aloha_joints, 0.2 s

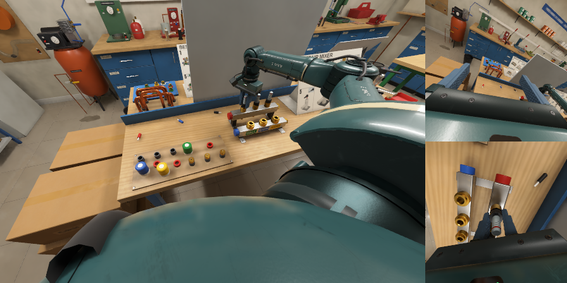R joints 79 69 -83 74 -93 85 -94, 481 -505 118, 1 0 -100, 99 15 1, 26. L joints 69 45 -7 137 67 -96 -127, 406 194 509, 88 -42 -23, -36 -90 25, 110. Torso joints 484. Base. Head -35 50. Camera 93 -45 521, 53 -37 -76, -58 -82 0
[1.202, 0.789, -0.129, 2.396, 1.166, -1.672, -2.224, 1.00, 1.381, 1.198, -1.451, 1.285, -1.621, 1.490, -1.639, 0.23, 0.484, 0.000, 0.000, 0.000, -0.614, 0.864]

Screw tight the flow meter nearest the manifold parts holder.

[1.204, 0.788, -0.130, 2.396, 1.166, -1.673, -2.222, 1.00, 1.368, 1.195, -1.432, 1.275, -1.623, 1.501, -1.166, 0.16, 0.484, 0.000, 0.000, 0.000, -0.611, 0.863]
